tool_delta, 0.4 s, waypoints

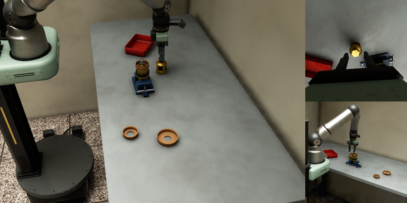R 35 739 1200, 2 100 0, 6 -1 -100, 48. Camera 833, 0 64 77, 100 0 0

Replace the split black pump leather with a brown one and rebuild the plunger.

R481519461494519526522
